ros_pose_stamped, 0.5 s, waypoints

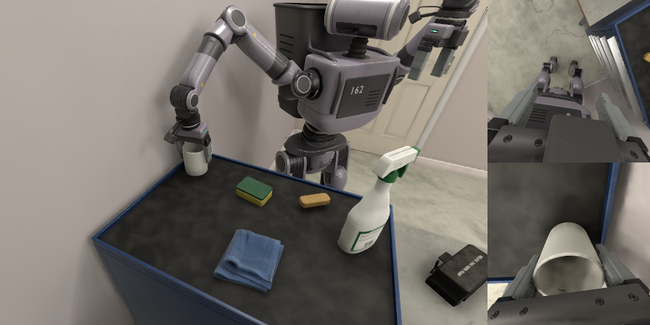R 92 -649 1019, -10 10 -99, -65 -76 -1, 81. L 340 -24 1295, 0 0 -100, 0 -100 0, 94. Camera 758 -800 1467, -73 36 -58, 42 91 3
right_pose: {position: {x: 0.0922, y: -0.6490, z: 1.0194}, orientation: {x: -0.937, y: 0.343, z: 0.065, w: 0.027}}
right_gripper: {position: 0.0810}
left_pose: {position: {x: 0.3405, y: -0.0240, z: 1.2947}, orientation: {x: 1.000, y: 0.000, z: 0.000, w: 0.000}}
left_gripper: {position: 0.0940}

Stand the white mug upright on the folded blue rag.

right_pose: {position: {x: 0.0922, y: -0.6489, z: 1.0420}, orientation: {x: -0.937, y: 0.343, z: 0.062, w: 0.025}}
right_gripper: {position: 0.0710}
